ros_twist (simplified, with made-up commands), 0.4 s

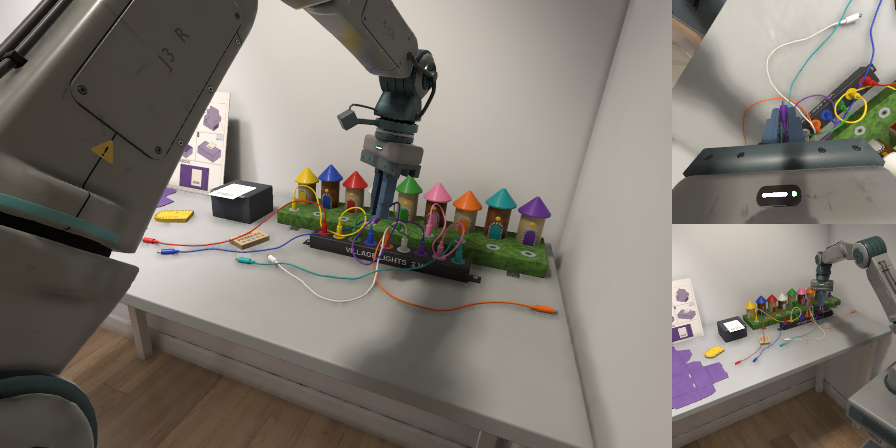R 621 -141 998, -8 11 -99, 79 62 0, 10. Base. Camera -2 -196 1228, 90 19 -38, 22 -98 3

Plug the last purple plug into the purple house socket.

twist: {linear: {x: 0.076, y: -0.278, z: 0.020}, angular: {x: -0.56, y: -0.52, z: 0.26}}
gripper: {position: 0.000}
cmd_vel: {linear: {x: 0.000, y: 0.000}, angular: {z: 0.000}}
